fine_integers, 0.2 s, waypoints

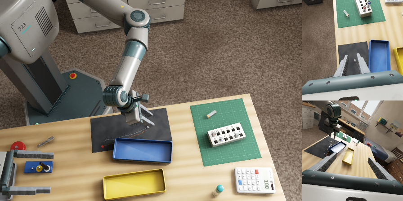R 501 -462 216, 81 49 -33, 58 -74 34, 128. L 680 -81 65, 35 25 -90, 58 -81 0, 35. Camera 963 -528 1221, -24 40 -88, 89 46 -4
50094,-46246,21567,-22284,-10927,-17582,12800,67970,-8117,6482,-27968,-9044,-6398,3479

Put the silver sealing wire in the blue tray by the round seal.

50083,-46203,21596,-22275,-10949,-17599,12800,67903,-9004,5272,-27872,-9298,-6265,3479
